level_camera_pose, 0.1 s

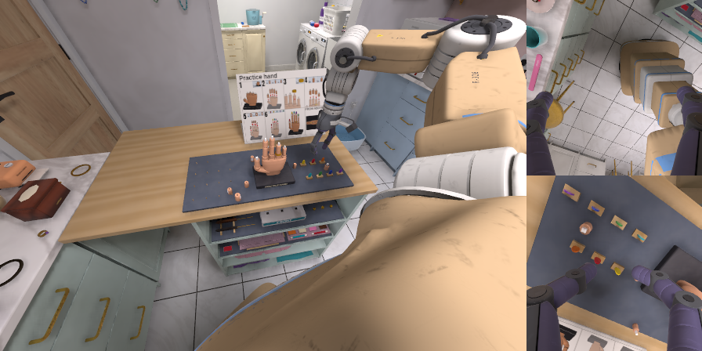R 208 410 500, 0 100 0, -78 -1 -63, 36, tips 0 -26 146, 0 26 146. L -413 201 -54, 0 100 0, 76 0 65, 126, tips 0 75 146, 0 -74 147. Base. Head -40 48. Camera 537, 0 74 67, 100 0 0
R552603375500600500422499437036t500500500i500500500 L397550236500600500576500565126t500500500i500500500 B500500500 E500500

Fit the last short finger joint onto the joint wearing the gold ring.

R562610377500600500408500460036i500501500
